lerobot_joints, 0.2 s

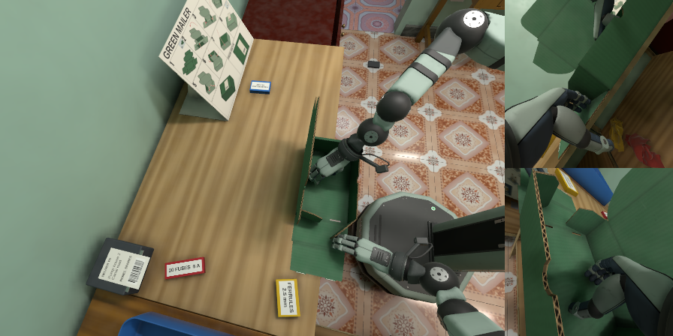R joints 95 21 72 88 42 14 -61, 563 -6 814, 1 1 -100, 81 58 1, 50, tips 11 6 104, 17 67 105, 3 68 105, -11 71 103. L joints 111 39 11 129 -41 55 -82, 474 178 800, 39 -9 -91, -89 20 -40, 71, tips 13 3 104, 17 -80 105, 4 -82 105, -10 -82 102. Torso joints 657. Base. Camera 671 290 1510, 16 -37 -92, -97 -23 -7
{"right_j1.pos": 95.4, "right_j2.pos": 20.6, "right_j3.pos": 71.9, "right_j4.pos": 87.9, "right_j5.pos": 41.6, "right_j6.pos": 13.8, "right_j7.pos": -60.7, "right_grip.pos": 61, "right_thumb_x.pos": 10.8, "right_thumb_y.pos": 5.7, "right_thumb_z.pos": 103.8, "right_index_x.pos": 17.3, "right_index_y.pos": 67.2, "right_index_z.pos": 104.9, "right_middle_x.pos": 3.3, "right_middle_y.pos": 68.4, "right_middle_z.pos": 104.7, "right_ring_x.pos": -10.7, "right_ring_y.pos": 70.9, "right_ring_z.pos": 102.6, "left_j1.pos": 111.5, "left_j2.pos": 38.7, "left_j3.pos": 11.4, "left_j4.pos": 129.2, "left_j5.pos": -40.6, "left_j6.pos": 54.9, "left_j7.pos": -81.8, "left_grip.pos": 88, "left_thumb_x.pos": 12.6, "left_thumb_y.pos": 2.6, "left_thumb_z.pos": 104.3, "left_index_x.pos": 17.5, "left_index_y.pos": -80.0, "left_index_z.pos": 105.3, "left_middle_x.pos": 3.6, "left_middle_y.pos": -81.5, "left_middle_z.pos": 105.2, "left_ring_x.pos": -10.2, "left_ring_y.pos": -82.3, "left_ring_z.pos": 102.3, "t1.pos": 657.3, "forward.pos": 0.0, "left.pos": 0.0, "turn_left.pos": 0.0}

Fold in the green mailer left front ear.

{"right_j1.pos": 94.0, "right_j2.pos": 20.7, "right_j3.pos": 71.1, "right_j4.pos": 87.7, "right_j5.pos": 40.2, "right_j6.pos": 14.5, "right_j7.pos": -61.6, "right_grip.pos": 59, "right_thumb_x.pos": 12.8, "right_thumb_y.pos": 9.9, "right_thumb_z.pos": 104.6, "right_index_x.pos": 17.3, "right_index_y.pos": 69.7, "right_index_z.pos": 105.1, "right_middle_x.pos": 3.3, "right_middle_y.pos": 69.8, "right_middle_z.pos": 105.0, "right_ring_x.pos": -10.7, "right_ring_y.pos": 71.6, "right_ring_z.pos": 102.6, "left_j1.pos": 116.5, "left_j2.pos": 34.1, "left_j3.pos": 19.0, "left_j4.pos": 129.1, "left_j5.pos": -10.2, "left_j6.pos": 59.3, "left_j7.pos": -51.8, "left_grip.pos": 89, "left_thumb_x.pos": 12.7, "left_thumb_y.pos": 2.9, "left_thumb_z.pos": 104.3, "left_index_x.pos": 17.6, "left_index_y.pos": -81.5, "left_index_z.pos": 105.1, "left_middle_x.pos": 3.5, "left_middle_y.pos": -82.0, "left_middle_z.pos": 105.2, "left_ring_x.pos": -10.2, "left_ring_y.pos": -82.2, "left_ring_z.pos": 102.3, "t1.pos": 657.1, "forward.pos": 0.1, "left.pos": -0.1, "turn_left.pos": 0.0}
